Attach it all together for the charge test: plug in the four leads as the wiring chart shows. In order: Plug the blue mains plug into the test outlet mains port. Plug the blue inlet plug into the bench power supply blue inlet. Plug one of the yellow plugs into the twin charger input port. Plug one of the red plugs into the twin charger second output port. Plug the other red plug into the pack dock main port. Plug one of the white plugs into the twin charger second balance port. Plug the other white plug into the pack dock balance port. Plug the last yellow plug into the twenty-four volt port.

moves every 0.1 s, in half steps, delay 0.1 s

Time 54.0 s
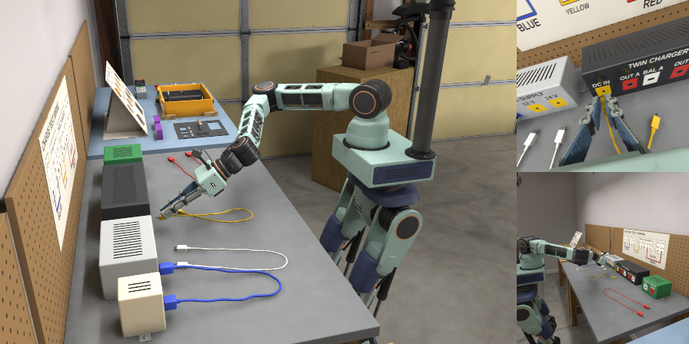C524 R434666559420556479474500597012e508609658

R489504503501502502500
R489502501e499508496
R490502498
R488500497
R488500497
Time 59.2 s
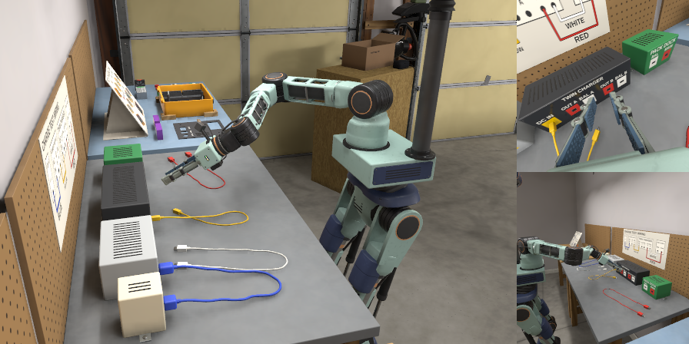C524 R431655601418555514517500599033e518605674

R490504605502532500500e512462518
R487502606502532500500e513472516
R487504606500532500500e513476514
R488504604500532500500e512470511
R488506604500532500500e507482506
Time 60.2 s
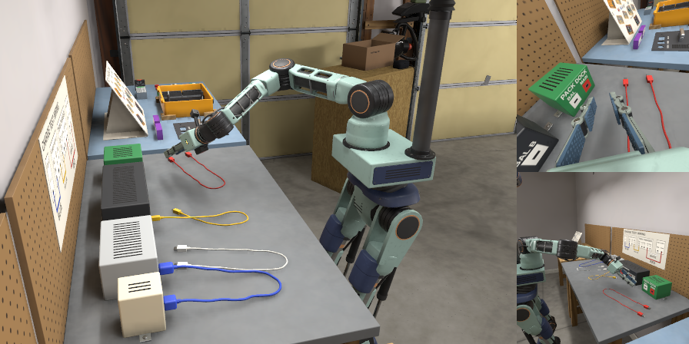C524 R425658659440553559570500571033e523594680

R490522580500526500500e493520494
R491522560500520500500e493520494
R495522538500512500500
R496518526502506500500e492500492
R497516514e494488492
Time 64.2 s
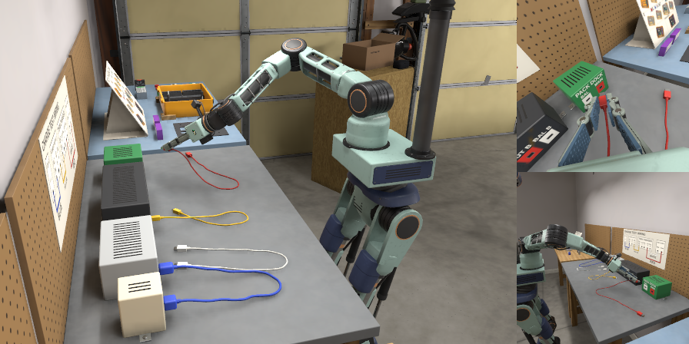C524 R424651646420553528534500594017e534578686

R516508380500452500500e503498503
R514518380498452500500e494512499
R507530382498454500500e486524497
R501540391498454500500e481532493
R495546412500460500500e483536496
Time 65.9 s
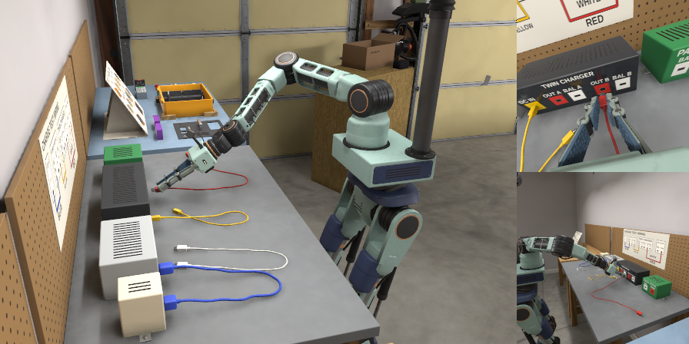C524 R424667605419554478474500596017e528590684

R492500500
R494500500502500499500
R492500500
R490500499
R488500497
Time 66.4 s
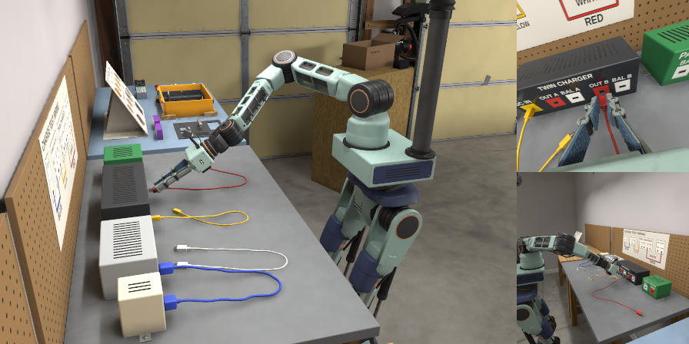C524 R421667605419555479474499596017e526588682

R488500497
R488500497
R488498497
R490498498
hold
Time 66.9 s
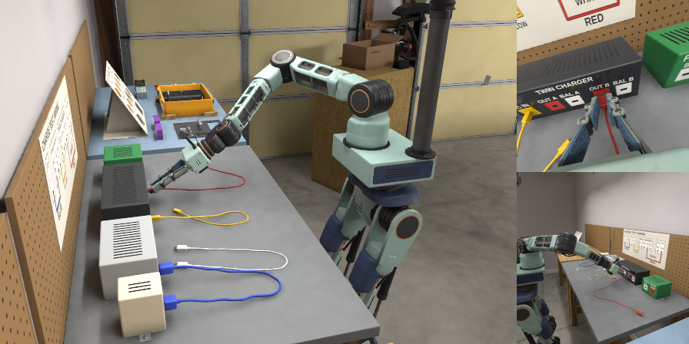C524 R419667604419555479474499596017e524587680

hold
hold
R490498498
R484498496
R481498495
R477500494
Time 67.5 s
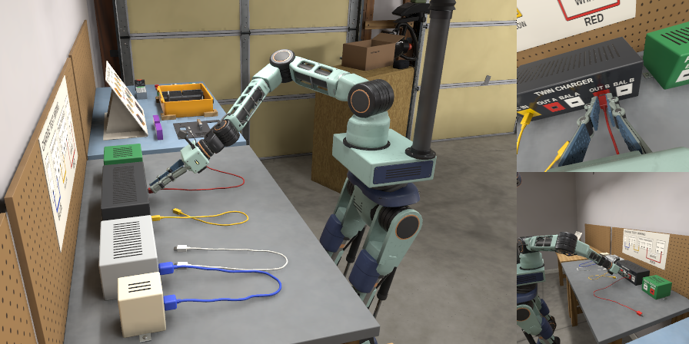C524 R418667604420556479474499596017e523586679

hold
R484500496
hold
hold
R490498498
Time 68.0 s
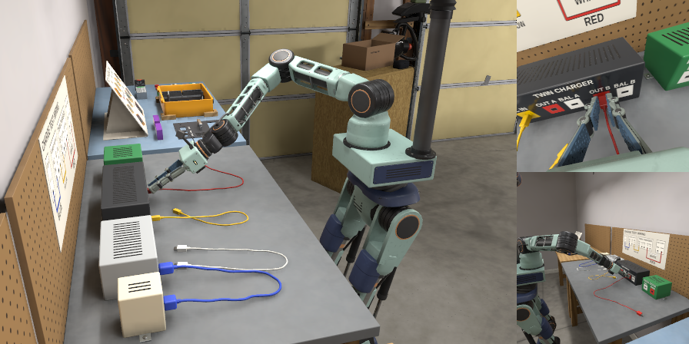C524 R417667604420556479474499596017e522587678

R494498499
R500498500
R504498501
hold
R504498501
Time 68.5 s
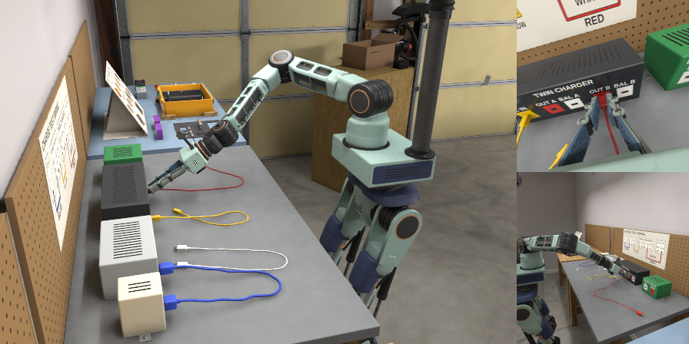C524 R417667604419555479474499596017e523588679

hold
hold
R504498501500500500521
hold
hold
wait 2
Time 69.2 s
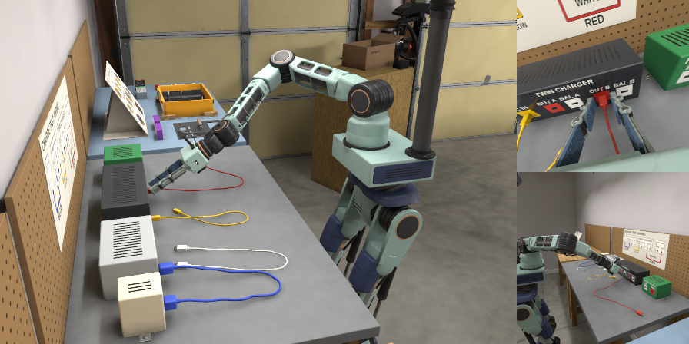C524 R418667604419555479474499596038e523587679

hold
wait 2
R508480502
R516462508500502500496
R526452529500510500500
R531456555500520500500e537464524
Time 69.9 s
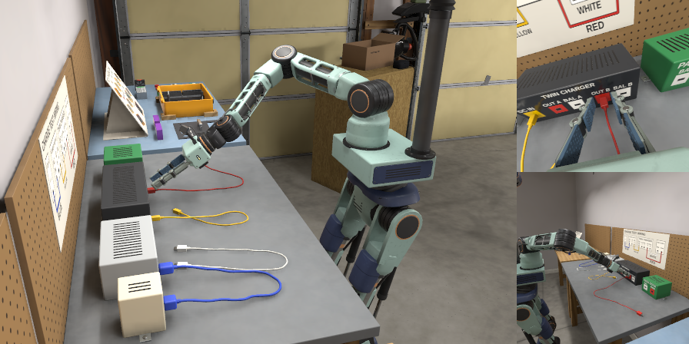C524 R421660607418555481477499597034e527581681

R534460585500534500500e541474527
R535466608498546500500e539474524
R532474618500550500500e532478519
R529480623500550500500e529482516
R528486625500550500500e526484513
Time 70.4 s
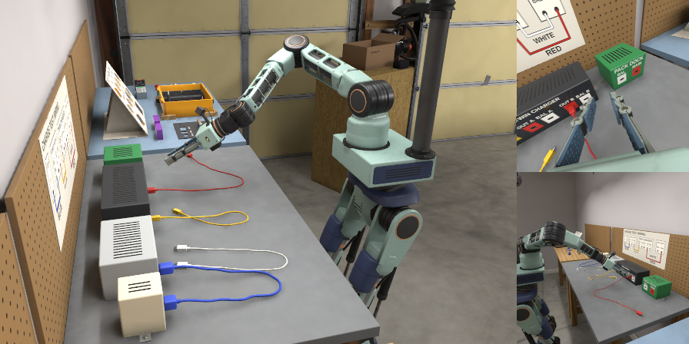C524 R430652635417555513516500599034e537575688

R526488626500552500500e518488509
R526492626500552500500e513492505
R523496628502552499500e505502503
R523502628502552499500e500508502
R522508623500552500500e496512501
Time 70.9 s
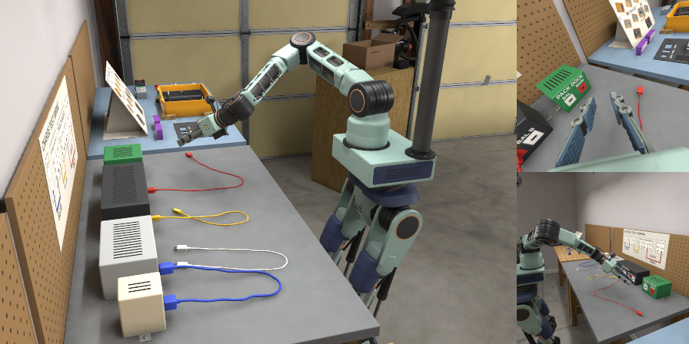C524 R437650669433555550559500581034e541573690

R517516603500544500500e490518499
R511520577502534500500e486522498
R505522553502522500500e488522499
R502522533500514500500e492518500
R499516518e492512498
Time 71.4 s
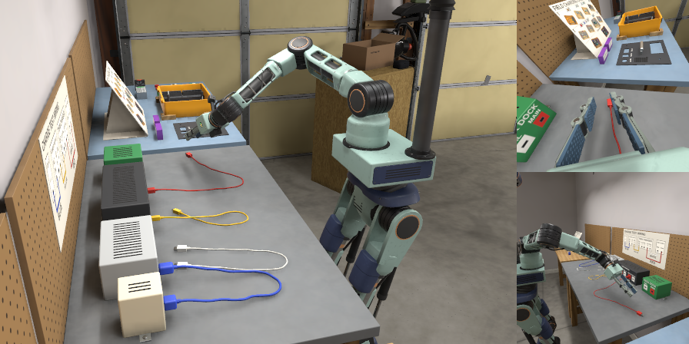C524 R440655689449555566579500561034e539578690

R498512508e494510499
hold
hold
R502500500
hold
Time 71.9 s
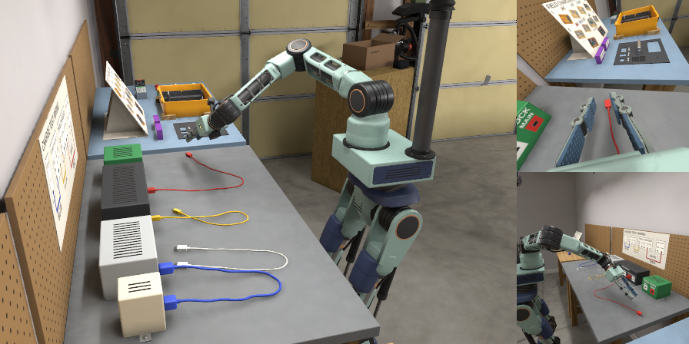C524 R440656690449555567580500561034e539579690

hold
hold
R495516505500502500500
R491532512500506500500
R487544517500508500500e481536495
R485548519500508500500e481542495
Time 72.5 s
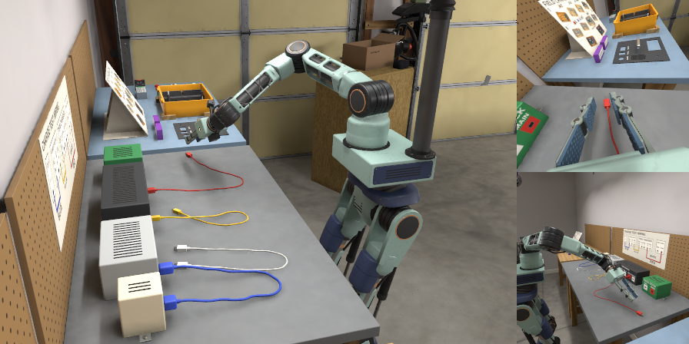C524 R438661692451555568581500558034e536584689

R484552521500508500500e479544493
R484550521500506500500
R488540515
R491526512
R494516509500500500500
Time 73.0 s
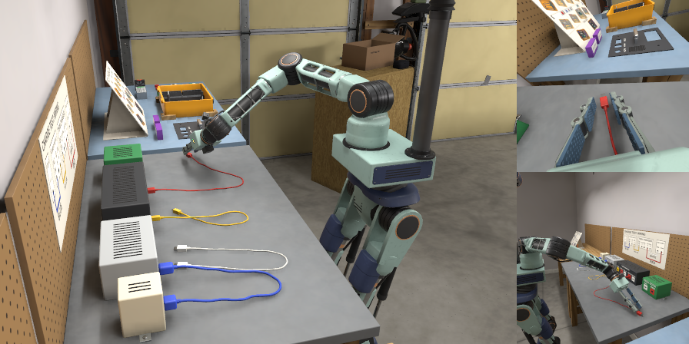C524 R435673697455555571584500554034e532592687

R496512507
hold
hold
R500500500500500500466
R500500500
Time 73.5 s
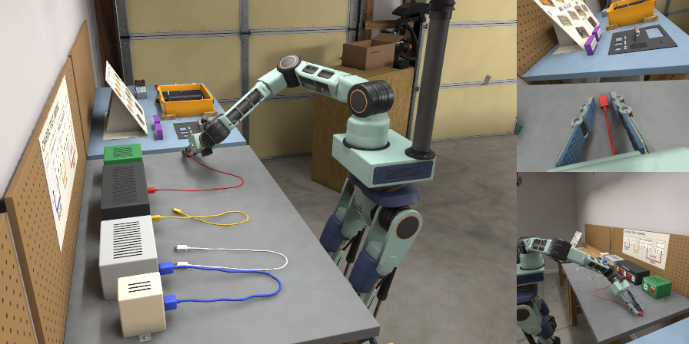C524 R434675698455555571584500554034e531593687

hold
hold
hold
hold
hold
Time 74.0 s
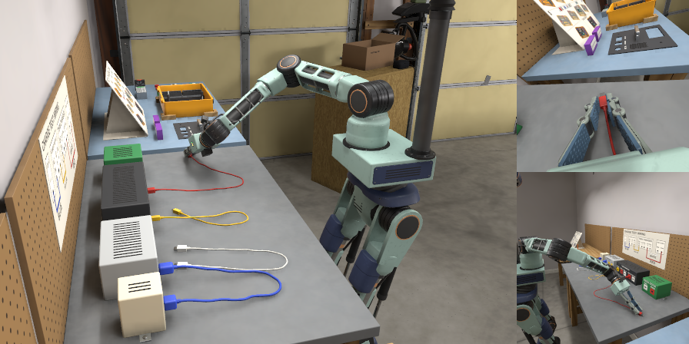C524 R434675698455555571584500554017e531593687

hold
R497472497500490500500e519482513
R494446492500478500500e534462521
R487434484500464502500e551444527
R480440472500454502500e557442527
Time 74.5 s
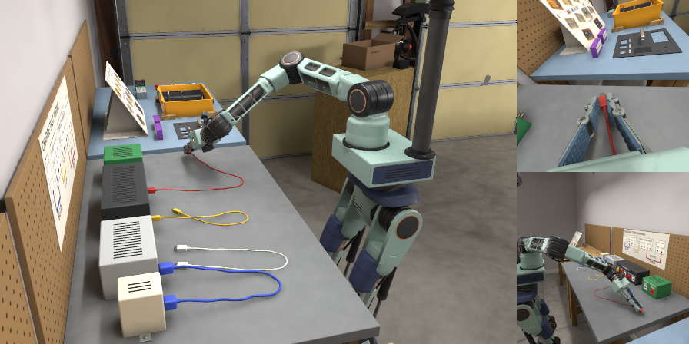C524 R433668697447555565578500563017e538586691

R472448462500448500500e556448523
R467460452500446500500e546462516
R462474447500446500500e538476514
R459486442498446500500
R457498444498446501500
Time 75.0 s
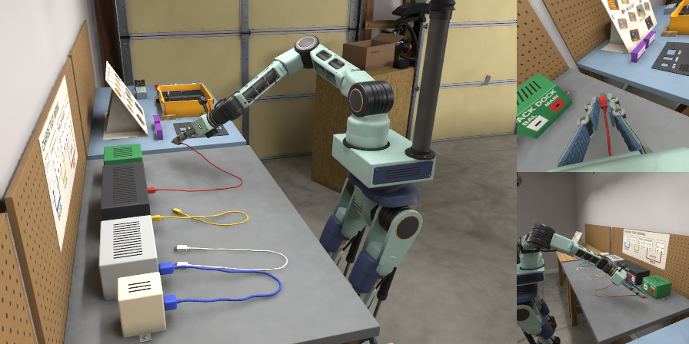C524 R424657685423555533539499592017e548576695

R456510446500444502500
R457522450500444500500e493528504
R456528454498448500500e482532499
R462530463498456501500e471524491
R471528474500466502500e469514486
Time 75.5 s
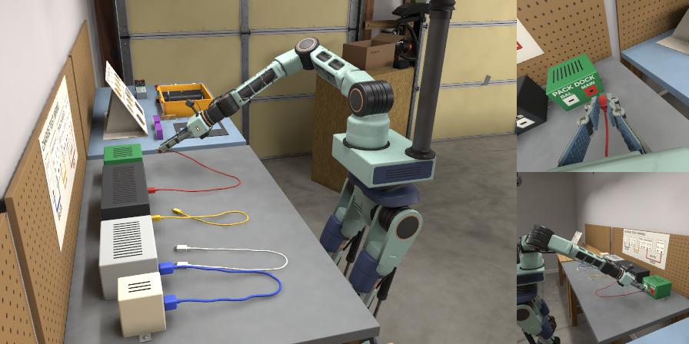C524 R412661671417555492491500600017e545580694

R479526484500476500500
R484522492500484500500
R487516495500492500500
R493512496
hold
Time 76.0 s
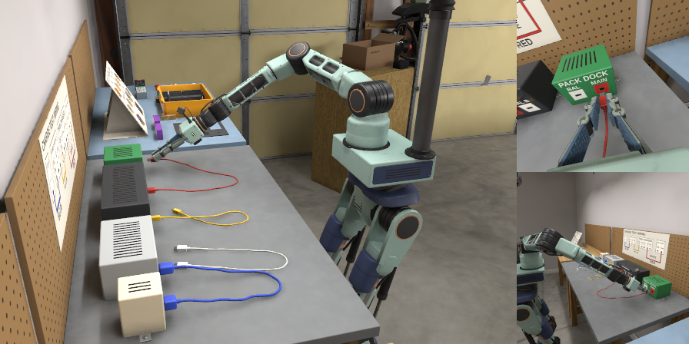C524 R407666667419554478474500596017e539583691

R498502500
R500500502
hold
hold
hold
R496500499502498500500
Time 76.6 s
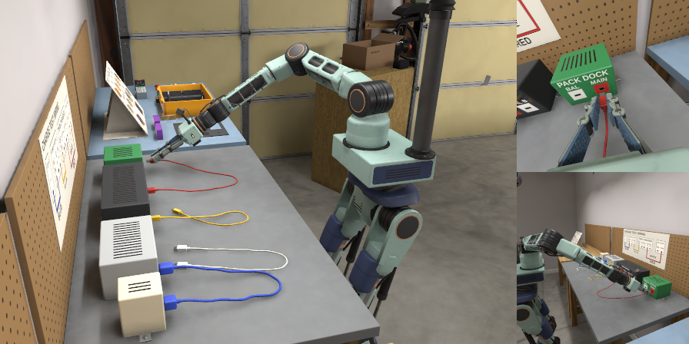C524 R407667667419554478474500597017e539583691

R490498499502498499500
R490498499
R492498498502500499500
R492500500
R490500499
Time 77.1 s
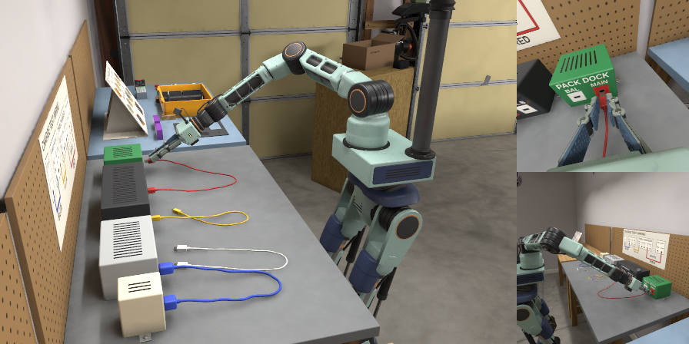C524 R405667667420556478473498596017e536582689

R488500497
R486500497
R488500497e486496488
R486500497
R488500497
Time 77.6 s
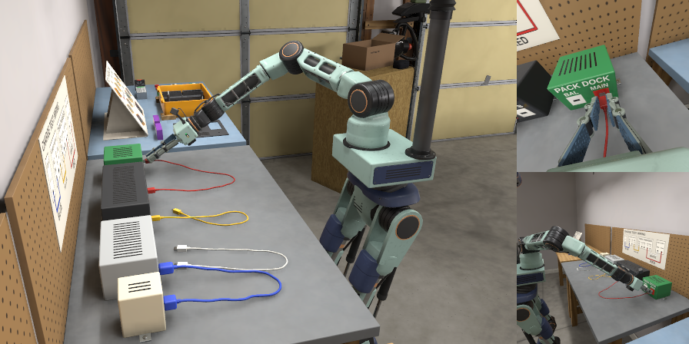C524 R402667666420556478473499596017e533581686

hold
hold
R488500497
R483500496
R479500495
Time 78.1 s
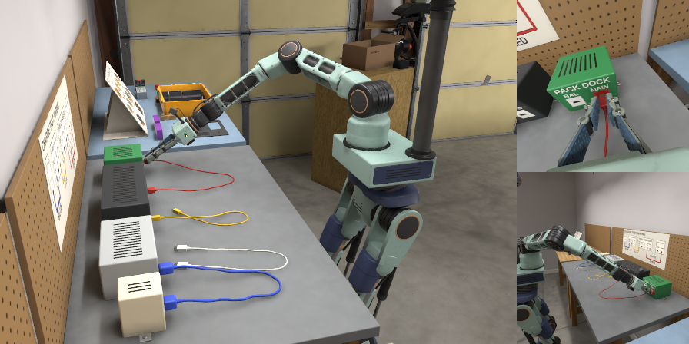C524 R402667666420556478473499596017e531580685

R475500494
R479502495
hold
hold
R488502497
R494502499
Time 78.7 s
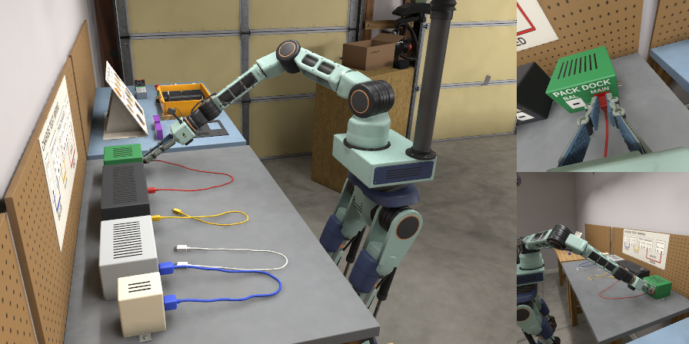C524 R401666666420557478473499596017e530580684

R498502500
R502500500
R504500501
hold
hold
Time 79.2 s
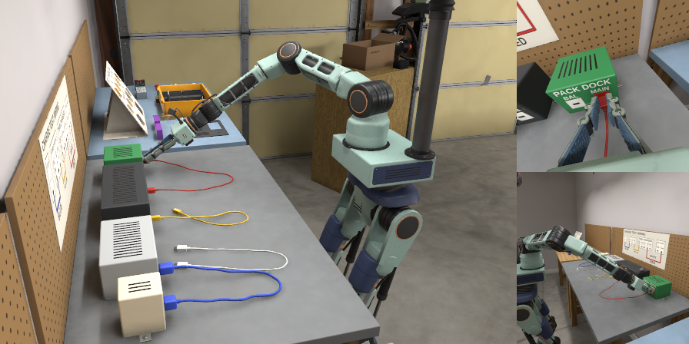C524 R401667666420556479473498596017e532581685

R504500501500498500521
hold
hold
hold
hold
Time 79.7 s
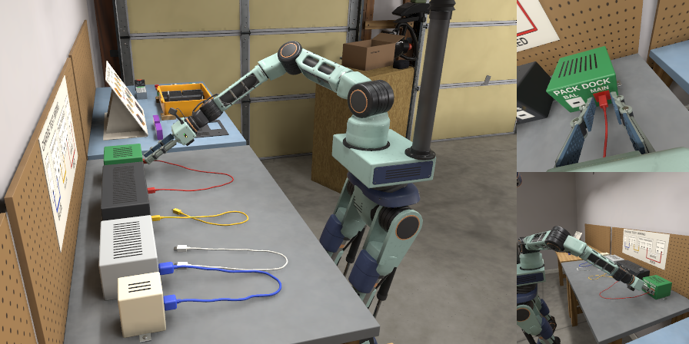C524 R401667666420555478473498596038e532581686

hold
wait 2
R506482501
R516462500500500500496
R530458479500502500500
R540466448
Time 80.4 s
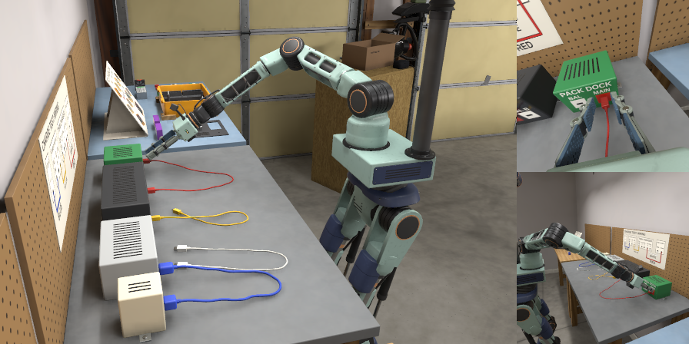C524 R405660664420555479473498596034e536576687

R545476419498504500500
R548482399498506500500
R549486389500506500500
R547488388500504502500
R545492388500504502500
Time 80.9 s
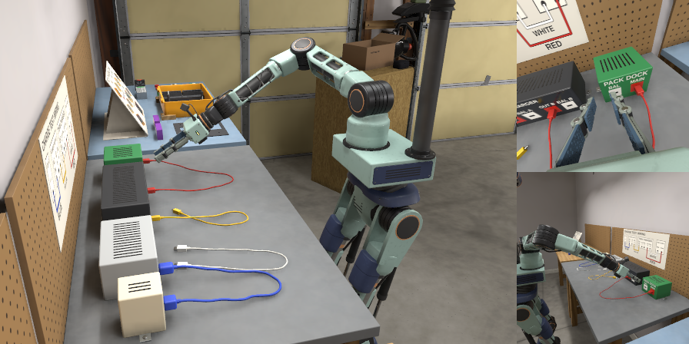C524 R418656637419555482478499598034e543581693

R543494387500506500500
R542496385500506500500e461526482
R542498385498504500500e453528474
R543500387498506500500e445526465
R541500387500506500500e434524450
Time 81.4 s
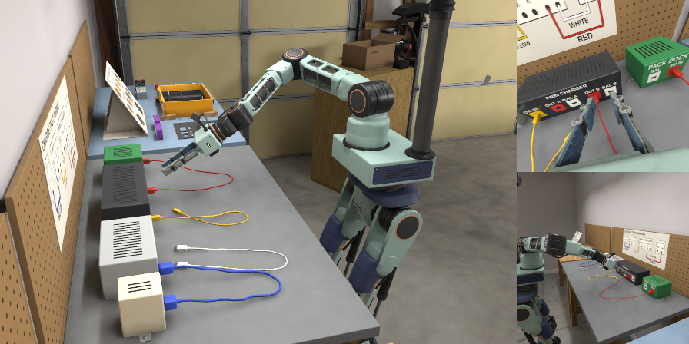C524 R430654606418555487484499599034e532588687

R541502387500506500500e428522441
R541502387500506500500e424520425
R542502385500506500500e423522412
R542504385500506500500e427524405
R540504384500506500500e431524392
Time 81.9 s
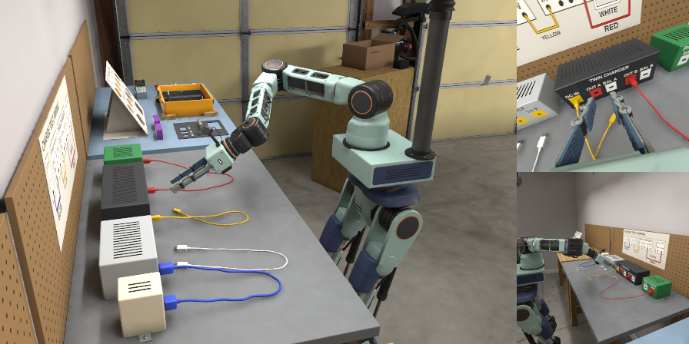C524 R442655575417555491489499599034e512595665

R540506384500506500500e437522381
R540508384500506500500e447520377
R540508384500506500500e456488365
R539512386500506500500e468454350
R540512384500506500500e483448349
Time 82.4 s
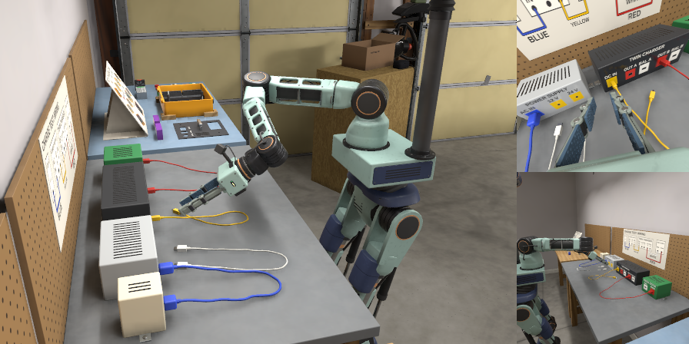C524 R453657543416555496495500600034e498594629

R538514384500504500500e496480353
R537518388500504500500e508490362
R529520408499504498500e514496388
R520518429498504500500e514510419
R512518452e511518449
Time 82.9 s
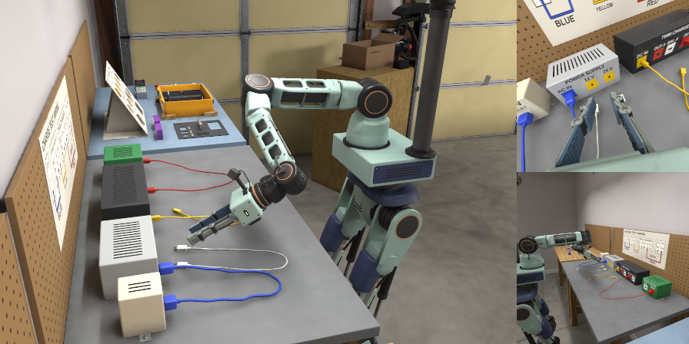C524 R461662516416554501501500600034e500591595

R508520467e508516467
R502516482e504510483
R498512493e501508496
Re500508500
hold
